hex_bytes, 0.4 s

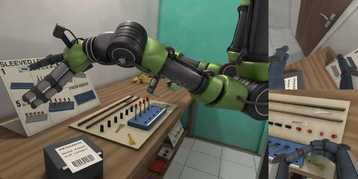R 92 280 959, -34 94 -3, 19 10 98, 0, tips 0 -10 129, 12 7 130, -12 6 131. L -229 103 422, -84 50 -19, -39 -32 86, 126, tips 0 75 145, 12 -74 147, -12 -74 147. Base. Camera 364, 1 27 96, 100 -4 0

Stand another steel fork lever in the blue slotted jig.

97B7AA6C5937E4F889FFF800800800800800800800800800800800800800800800000800800800800800800800800800800800800
